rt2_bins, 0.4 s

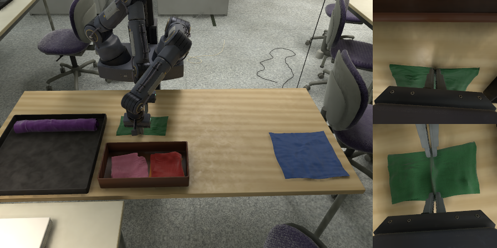R 424 36 16, 29 -2 -96, -7 -100 0, 5. L 538 27 15, -30 2 -96, -8 -100 0, 4. Base. Camera 1500 194 927, -74 3 -67, 3 100 1

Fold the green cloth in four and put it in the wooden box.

0 128 128 137 128 128 128 239 129 128 136 128 128 128 241 128 128 128
